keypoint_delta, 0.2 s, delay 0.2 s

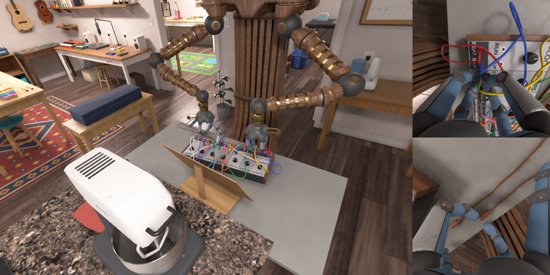R -75 870 1244, 0 100 0, 57 0 82, 23, tips 0 -22 161, 144 0 160, 0 21 161, -145 0 158. L 216 796 934, 3 100 4, 31 3 -95, 4, tips 0 9 177, 13 -1 178, -1 -15 179, -10 0 178. Base. Camera 879, -5 59 80, 100 9 0

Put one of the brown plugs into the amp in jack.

R500506500502501505497501497t500500502i501500498m500501502r499500500 L500501501500500504502500495t500464469i449501450m500552450r548500452 B500500500
